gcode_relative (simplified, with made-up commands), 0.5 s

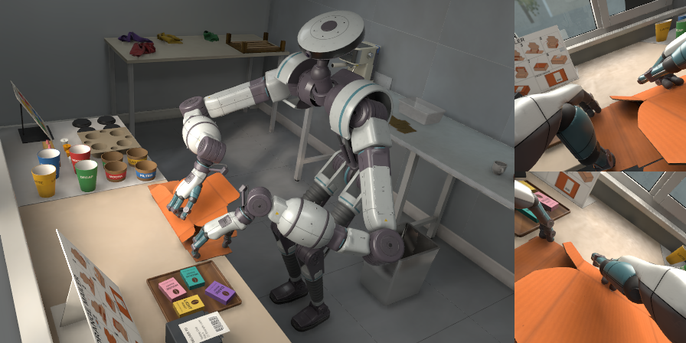R 655 6 786, -19 1 -98, 98 -2 -19, 0, tips 84 118 99, 33 99 128, 7 96 129. L 679 210 775, 2 -25 -97, -100 2 -3, 90, tips 22 -4 154, 30 -115 154, 7 -115 153. Base. Camera 1297 1310 1784, -50 -72 -48, -85 52 11

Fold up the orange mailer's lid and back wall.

T1 M100 (index) -0.5 1.3 1.1
T1 M100 (middle) 0.1 7.1 0.4
T2 G91 G1 X0.0 Y0.0 Z0.0 A0.0 B0.0 C0.0 S92.8
